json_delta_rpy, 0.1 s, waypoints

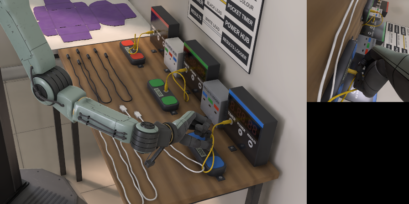R 751 129 839, 85 37 -38, -38 92 6, 0, tips 19 46 128, 25 64 131, 8 52 79, -13 49 71. Base. Camera 1005 -902 1702, -34 75 -57, 90 43 4

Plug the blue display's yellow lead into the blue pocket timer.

{"arm": {"position": {"x": -0.8, "y": -0.1, "z": -7.2}, "rotation": {"roll": -0.4, "pitch": 0.1, "yaw": 0.0}, "thumb": {"thumb_x": 4.0, "thumb_y": 7.0, "thumb_z": -2.7}, "index": {"index_x": 1.4, "index_y": -7.5, "index_z": -4.9}, "middle": {"middle_x": 0.0, "middle_y": 0.0, "middle_z": -1.0}, "ring": {"ring_x": 0.0, "ring_y": 0.5, "ring_z": -0.8}}, "base": {"forward": 0.1, "left": 0.0, "turn_left": 0.0}}
